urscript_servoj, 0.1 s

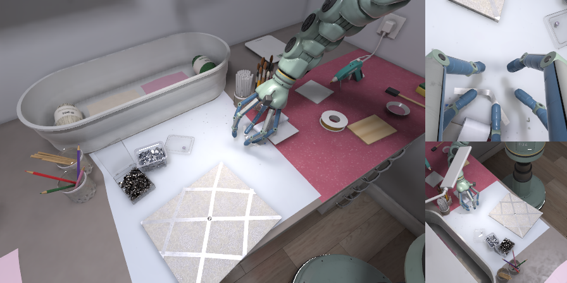R joints 55 32 -1 10 40 18 -9, 514 -336 26, 41 32 -85, 39 -91 -16, 59, tips 0 -36 192, 34 -11 191, 21 29 192, -21 29 192, -35 -11 191. Torso joints 256. Camera 473 138 567, 19 -61 -77, -97 -25 -4
servoj([0.9519, 0.5531, -0.0175, 0.1696, 0.6996, 0.3140, -0.1657])
rq_move(172)
set_thumb([0.000, -0.036, 0.192])
set_index([0.034, -0.011, 0.191])
set_middle([0.021, 0.029, 0.192])
set_ring([-0.021, 0.029, 0.192])
set_little([-0.035, -0.011, 0.191])
set_torso([0.256])

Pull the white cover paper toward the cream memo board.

servoj([0.9533, 0.5476, -0.0175, 0.1752, 0.7038, 0.3136, -0.1717])
rq_move(165)
set_index([0.035, -0.011, 0.192])
set_ring([-0.026, 0.036, 0.192])
set_little([-0.043, -0.014, 0.192])
